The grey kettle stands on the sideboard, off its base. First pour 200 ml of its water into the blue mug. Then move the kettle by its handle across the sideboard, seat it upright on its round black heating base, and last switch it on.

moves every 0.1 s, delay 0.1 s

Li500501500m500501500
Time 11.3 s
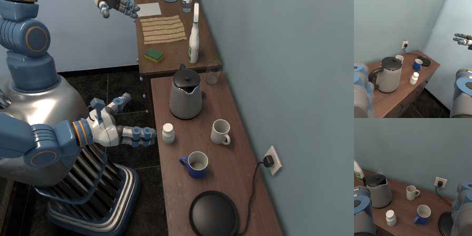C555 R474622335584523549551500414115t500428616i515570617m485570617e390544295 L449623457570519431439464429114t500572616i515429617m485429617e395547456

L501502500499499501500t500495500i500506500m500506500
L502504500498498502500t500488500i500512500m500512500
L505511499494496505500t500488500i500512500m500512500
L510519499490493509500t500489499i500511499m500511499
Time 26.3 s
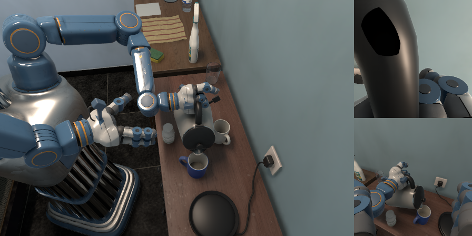C555 R474622335584523549551500414115t500428616i515570617m485570617e390544295 L531653378599493511490405530000t500520619i516510559m485509558e455631442

L498497501501500502500
hold
hold
hold
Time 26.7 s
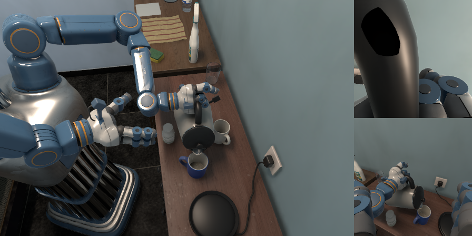C555 R474622335584523549551500414115t500428616i515570617m485570617e390544295 L531653378599493511490405530000t500520619i516510559m485509558e455631442

hold
L499495496503500503500
L500495493505500503500e502502494
L500495492505500503500e501505495
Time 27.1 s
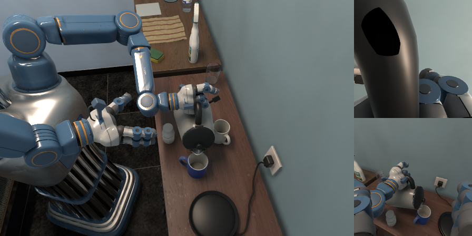C555 R474622335584523549551500414115t500428616i515570617m485570617e390544295 L531652377599493510491404527000t500520619i516510559m485509558e455630442

L499495493505500503500e501504495
L499495495e501500497
Li501467470e501498499
L498497500501501502500
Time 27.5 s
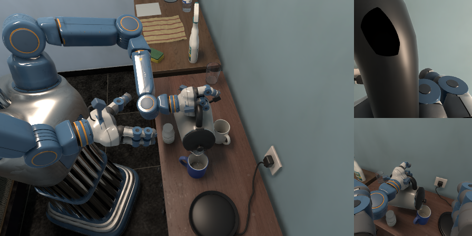C555 R474622335584523549551500414115t500428616i515570617m485570617e390544295 L531652374599493511491403523000t500520619i516510559m485509558e456633440

hold
hold
hold
hold
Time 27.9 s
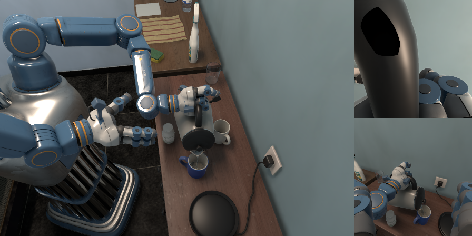C555 R474622335584523549551500414115t500428616i515570617m485570617e389544295 L531652374599493510491403523000t500520619i516510559m485509558e455633440

L500496497503499503500
L500494495505499503500e501502496
L499493493505500503500
L499495494504501503500m497466471
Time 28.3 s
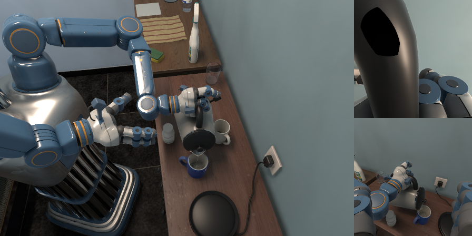C555 R474622335584523549551500414115t500428616i515570617m485570617e389544295 L531651373599493511491402519000t500520619i516510559m485509558e456634439

L499495496503501502500e500502498
Le499503500
hold
hold
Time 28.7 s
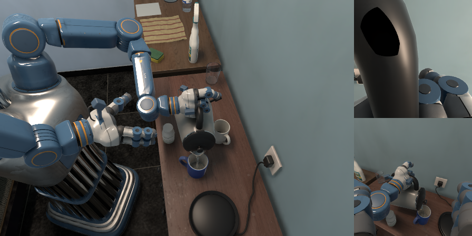C555 R474622335584523549551500414115t500428616i515570617m485570617e390544295 L531650371599493510492402516000t500520619i516510559m485509558e456635438

L498497500
hold
hold
L499496499502500502500
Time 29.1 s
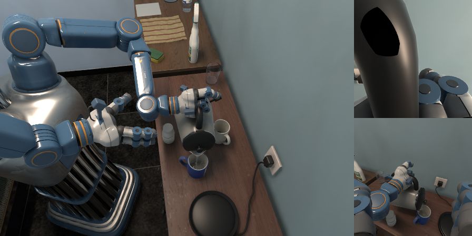C555 R474622335584523549551500414115t500428616i515570617m485570617e390544295 L531651371599493509492402516000t500520619i516510559m485509558e456635438

L499496498503500502500e500503498
L499495497e499507498
L499496498503500503500
hold
